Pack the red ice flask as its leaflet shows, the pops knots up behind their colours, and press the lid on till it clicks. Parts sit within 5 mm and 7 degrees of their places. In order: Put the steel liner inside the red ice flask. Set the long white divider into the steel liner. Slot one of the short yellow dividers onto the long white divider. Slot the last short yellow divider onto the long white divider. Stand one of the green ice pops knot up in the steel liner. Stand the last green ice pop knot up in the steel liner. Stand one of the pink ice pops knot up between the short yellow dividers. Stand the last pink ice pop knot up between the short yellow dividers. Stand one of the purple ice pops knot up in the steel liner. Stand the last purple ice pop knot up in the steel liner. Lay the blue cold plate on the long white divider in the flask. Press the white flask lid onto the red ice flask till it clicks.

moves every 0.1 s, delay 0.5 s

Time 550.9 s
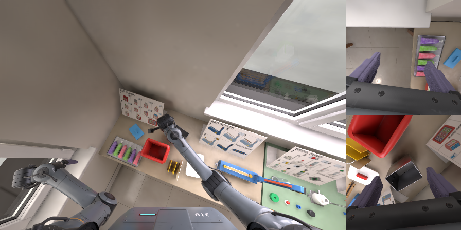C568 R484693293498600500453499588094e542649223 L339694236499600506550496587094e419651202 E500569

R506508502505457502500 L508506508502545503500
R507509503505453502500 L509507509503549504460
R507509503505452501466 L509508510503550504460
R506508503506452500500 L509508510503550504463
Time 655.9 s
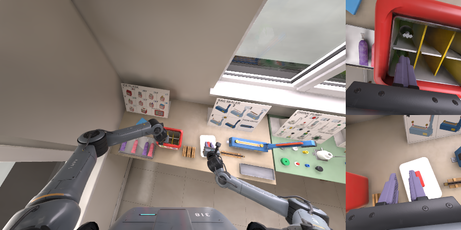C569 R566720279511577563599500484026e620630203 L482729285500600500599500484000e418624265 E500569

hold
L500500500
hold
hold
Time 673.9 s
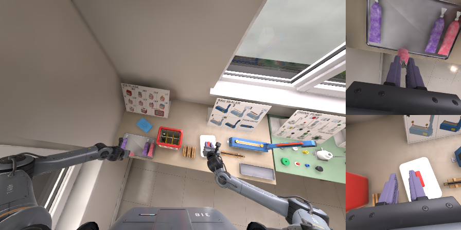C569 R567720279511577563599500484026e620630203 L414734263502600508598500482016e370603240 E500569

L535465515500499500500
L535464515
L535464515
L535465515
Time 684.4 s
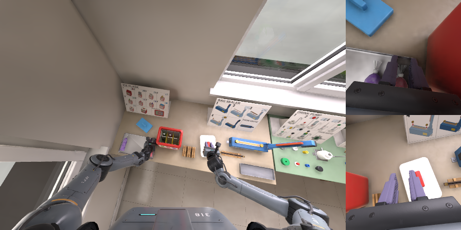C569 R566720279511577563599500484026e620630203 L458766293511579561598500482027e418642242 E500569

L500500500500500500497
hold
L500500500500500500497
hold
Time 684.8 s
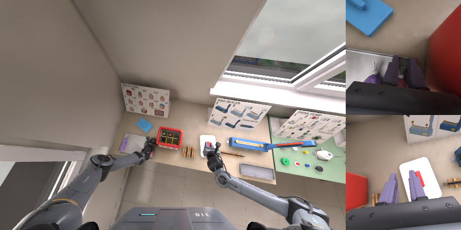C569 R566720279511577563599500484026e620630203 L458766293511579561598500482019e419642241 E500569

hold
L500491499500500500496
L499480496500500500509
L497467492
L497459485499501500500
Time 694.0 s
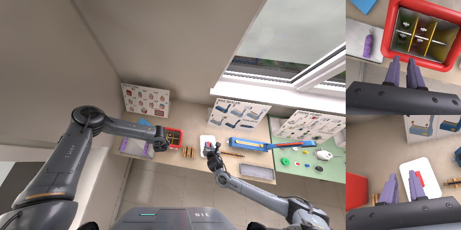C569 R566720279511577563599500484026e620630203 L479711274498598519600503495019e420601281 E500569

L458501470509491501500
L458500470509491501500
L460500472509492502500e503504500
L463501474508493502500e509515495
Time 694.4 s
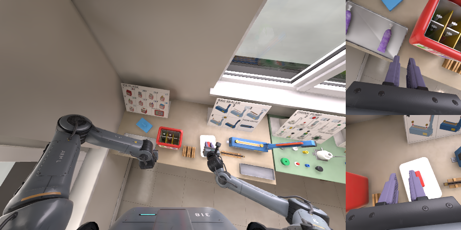C569 R566720279511577563599500484026e620630203 L460711261493594533599505509019e406607273 E500569

L463501473508493501500e500524482
L460501470509492501500e483526469
L457501469509491502500e473523462
L457500470509491502500e472519461
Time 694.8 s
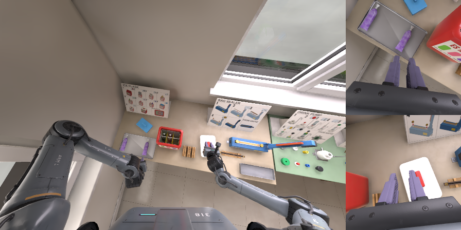C569 R566720279511577563599500484026e620630203 L442711247486589544597504523019e402608270 E500569

L466500476508493501500e479513468
L477500483506496501500e487508478
L488500491503498501500e492504487
L495500496e494502491
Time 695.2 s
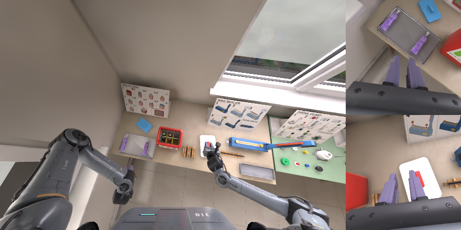C569 R566720279511577563599500484026e620630203 L425711235479582553594502535019e398618260 E500569

L498500500500499500500
hold
L500501500
hold
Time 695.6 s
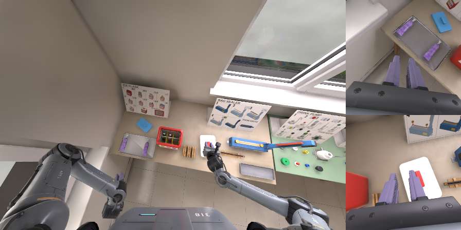C569 R566720279511577563599500484026e620630203 L414711227474577558591500541019e392622250 E500569

hold
hold
B500500499
B500500491
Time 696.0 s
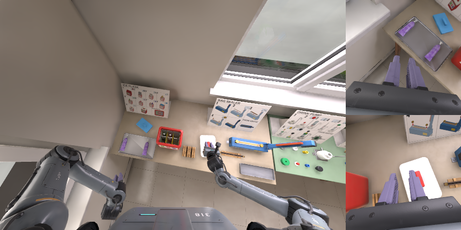C569 R566720279511577563599500484026e620630203 L414711227473577558591500542019e391622249 E500569

B500499478
B501499463
B501500450
B500500440
B500500433
B500500429
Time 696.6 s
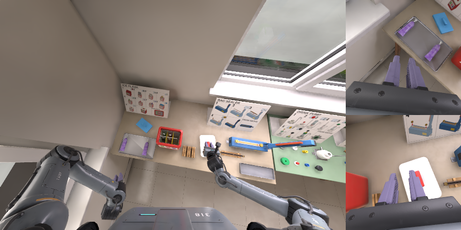C569 R568720278512577563598500482026e620630199 L414711228474577558591500541019e393622252 E500569

B500500429
B500499431
B500499437
B500500446
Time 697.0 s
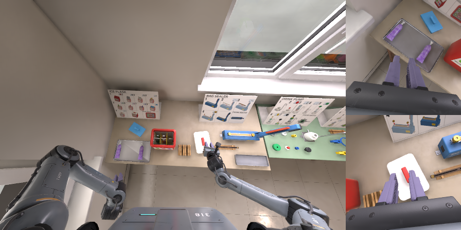C569 R569721272514577562598500478026e619631189 L414712227476577559593500537019e394623254 E500569

B500500458
B500500472
B500500487
hold
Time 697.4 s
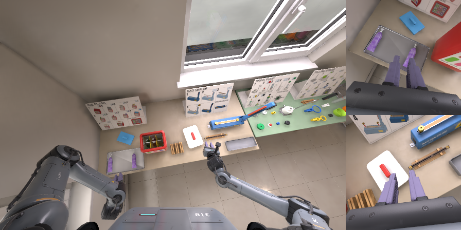C569 R574717276514577562598500478026e623627193 L419708231476577559593500537019e399619257 E500569

hold
hold
hold
L499505494498497502508
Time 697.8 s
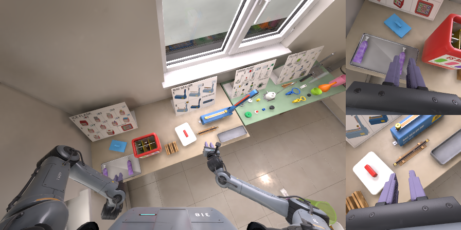C569 R570720278512577563598500482026e623630201 L417712228474577558591500541019e394622251 E500569

L499511487495494503500
L499517479492492504500e495510480
L499521474489490505500e493512473
L501523471487488505500e496511475
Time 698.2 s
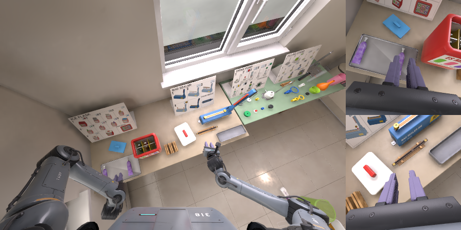C569 R569720279511577563599500483026e622631202 L416711227473577558591500542019e394622249 E500569

L504524471487488504500e501511480
L507525470486489501500e505510486
L510525470486489499500e508510494
L513525473486489497500
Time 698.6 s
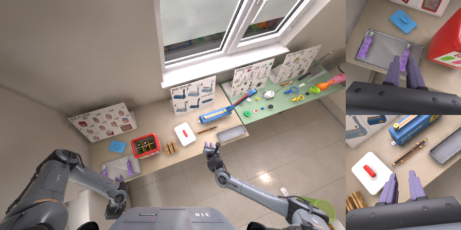C569 R569720279511577563599500483026e623631202 L416717220464580548586509550019e392626241 E500569

L516526474486489495500
L517527478487489492500
L517527482489489490500e506497514
L515528490492491487500e495493506
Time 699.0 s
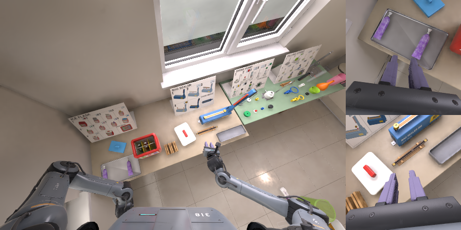C569 R566720279511577563599500483026e619630202 L415728206454585524576524561027e390631234 E500569

L512528496494492485500e489492501
L506524505498495486500e488492499
L500518510502497489500e487493497
L494514513505499491500e486492495
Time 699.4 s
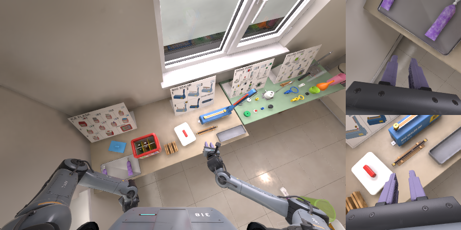C569 R569720279511577563599500483026e622631202 L425740196460592499567530567027e399633239 E500569

L486513516507501492500e484491493
L475511522510503492500e480489487
L464508528514505494500e476488480
L455505528516508497500e477489475
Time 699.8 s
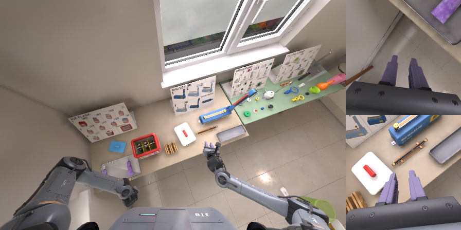C569 R569720279511577563599500483026e622631202 L429751195478597490565522572027e395630238 E500569

L453503527516509500500e481492473
L452502524516510503500e485495471
L451500520515510505500e489498470
L451495516514511507500e491497471
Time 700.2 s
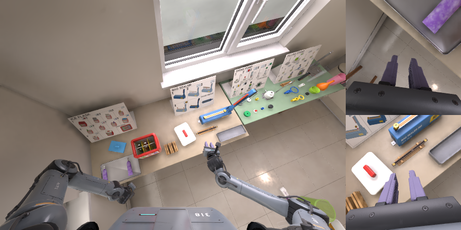C569 R569720279511577563599500483026e622630202 L422757204490599502569505572027e387626233 E500569

L452491515513511508500e492496472
L454489513512511509500e494497474
L456489511511511510500e498500481
L459489509510511511500
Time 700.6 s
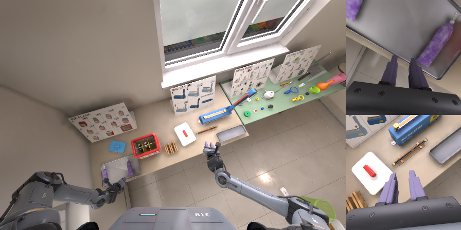C569 R569720279511577563599500483026e623631202 L402759215490596526578491562027e380624221 E500569

L464491508509510510500
L474493505506508507500
L484496502504505505500
L491498501503502503500
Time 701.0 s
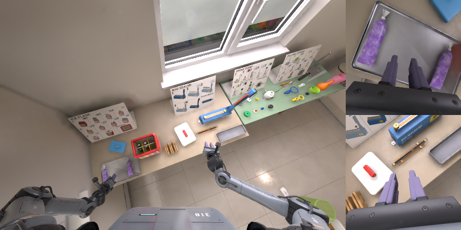C569 R569720279511577563599500483026e622631202 L381755221485588545588491546027e378622210 E500569

L496499501
hold
hold
hold
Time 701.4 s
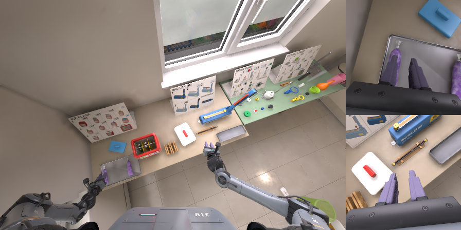C569 R569720279511577563599500483026e622631202 L367751224482580557595499532027e379624207 E500569

hold
hold
L500500499
hold
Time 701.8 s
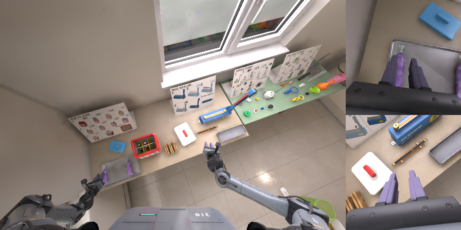C569 R569720279511577563599500483026e622631202 L365751224481579559595499531027e380625206 E500569

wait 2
L508495505498500500474
L518488510495500499500e482478511
L527481518493500498500
L535476521492500497500
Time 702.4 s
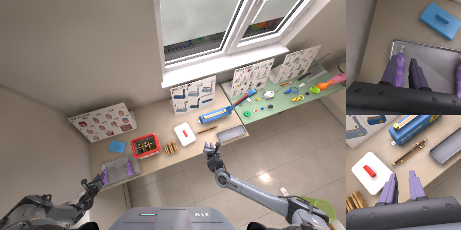C569 R569720279511577563599500483026e622631202 L366751224481579559595500532027e380625206 E500569

L540474523491500496500
L541473523491500496500
L540472524491500496500
L540473523490500496500
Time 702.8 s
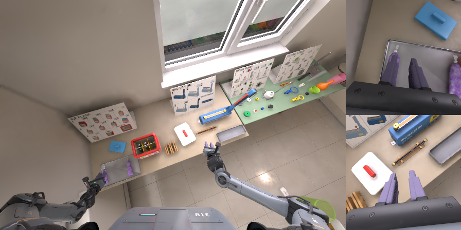C569 R569720279511577563599500483026e622631202 L373746228482583553595501532013e373617211 E500569

L540473523490500497500
L540473523491499497500
L540474522491499496500
L540474522490500496500
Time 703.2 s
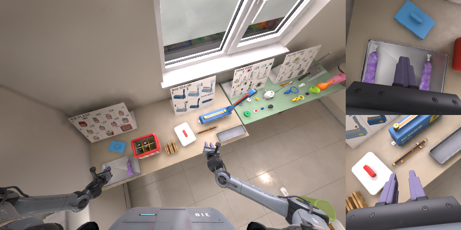C569 R569720279511577563599500483026e622631202 L390734238486590541595500532000e366603216 E500569

L541476523489500496500
L542480525489499497500e512511533
L543489526489499497500e520520542
L544497526489499497500e527525545
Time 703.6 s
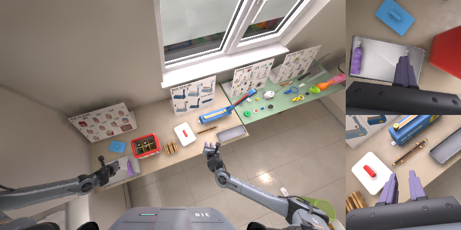C569 R569720279511577563599500483026e622631202 L408722248491595528594499533000e363595219 E500569

L542503523489499497500
L536506520491499497500
L522508512494499499500
L510509505497500500500
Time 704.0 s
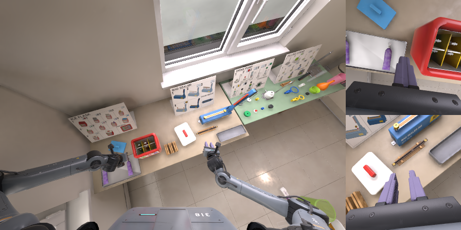C569 R569720279511577563599500483026e622631202 L426713259496599514594499533000e368599232 E500569

L504507501
L501504500
L500502500
L500501500
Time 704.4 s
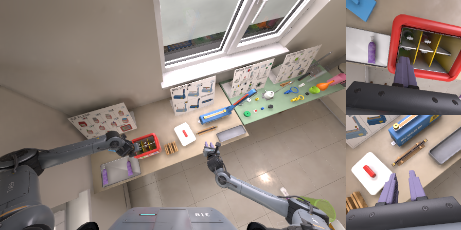C569 R569720279511577563599500483026e622631202 L441715267500600501594500534000e379608246 E500569

hold
hold
L500508500
L500517500
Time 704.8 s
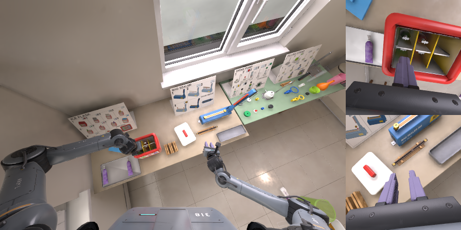C569 R569720279511577563599500483026e622631202 L442717268500600500594500533000e380609247 E500569

L500521499
L499520500
L499516500
L500512501
L500509501
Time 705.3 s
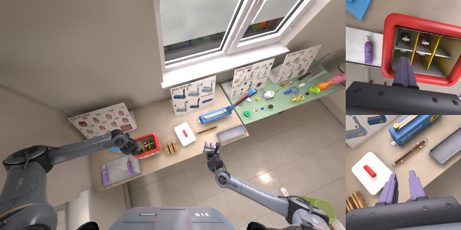C569 R569720279511577563599500483026e623631202 L442721268500600500594500533000e382611247 E500569

L501506500
L500504499
L500503500
hold
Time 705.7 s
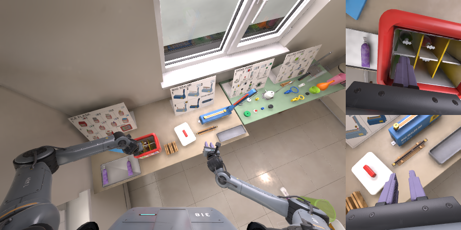C569 R569720279511577563599500483026e622631202 L442728268500600500594500533000e384614247 E500569

L500503499
hold
hold
L500503498
L501503497
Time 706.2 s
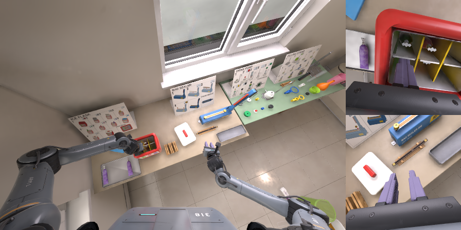C569 R569720279511577563599500483026e622631202 L442730268500600501594500533000e385615247 E500569

L501503495
L502503494
L502503494
L502503495
L501503495
L501503495
L501502495
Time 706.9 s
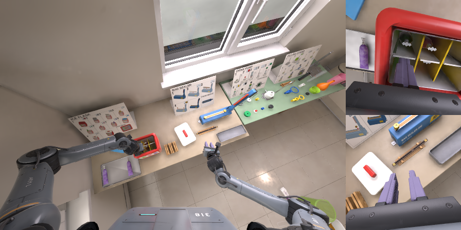C568 R569720279511577563599500483026e623631202 L442729267500600501594500533000e384615246 E500569

L501502495
L501502495
L501502496
hold
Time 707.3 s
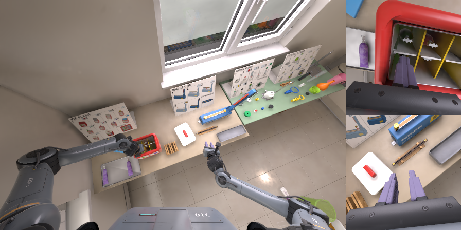C569 R569720279511577563599500483026e623631202 L443729266500600501594500533000e384615246 E500569

hold
hold
L500501499
hold
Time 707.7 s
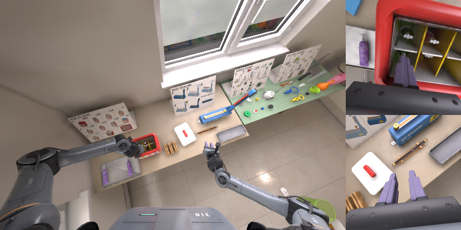C569 R569720279511577563599500483026e622631202 L443729264500600501594500533000e384615245 E500569

L500500499
L500499499
L500498499
L500498499
L500497499
L500495499
L500492500
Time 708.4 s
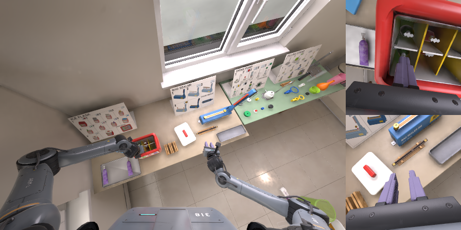C569 R569720279511577563599500483026e623631202 L443729264500600501594500534000e384615245 E500569

L501490500
L504491503
L508493507
L514496512
